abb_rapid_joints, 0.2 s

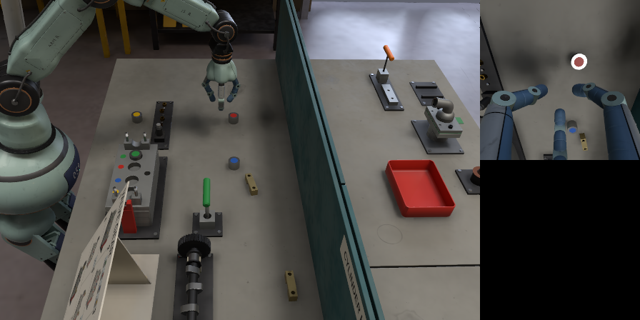R joints -13 31 85 -2 58 46, 533 123 114, -1 0 -100, 85 -53 -1, 43, tips 0 -29 146, 26 14 147, -25 14 147. Torso joints 285. Base. Camera 499 -1082 977, 6 73 -68, 100 -6 3
MoveAbsJ [-12.9,31.2,84.9,-1.9,57.5,45.8], vmax, fine, tool0;
g_MoveTo 42.6;
Set_thumb [0.0,-29.5,146.1];
Set_index [25.7,14.5,146.5];
Set_middle [-25.0,14.3,146.7];
Set_torso [285.4];
Set_base [0.0,0.0,0.0];

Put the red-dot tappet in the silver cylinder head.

MoveAbsJ [-14.8,38.3,76.8,-2.0,58.0,47.3], vmax, fine, tool0;
g_MoveTo 42.7;
Set_thumb [0.0,-29.6,146.1];
Set_index [25.1,14.0,146.5];
Set_middle [-25.4,14.4,146.8];
Set_base [-0.2,-0.3,0.0];
